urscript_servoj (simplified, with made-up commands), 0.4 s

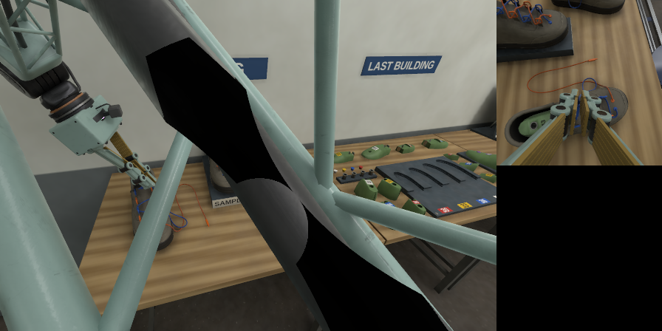R joints -28 53 70 -24 72 142, 881 302 169, -1 -44 -90, -97 22 -9, 5. Torso joints 162. Camera 305 176 585, 79 -25 -56, -28 -96 3
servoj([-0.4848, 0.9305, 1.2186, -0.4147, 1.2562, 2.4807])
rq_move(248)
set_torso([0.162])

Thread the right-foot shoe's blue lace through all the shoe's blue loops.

servoj([-0.4865, 0.9345, 1.2159, -0.4081, 1.2526, 2.4878])
rq_move(255)
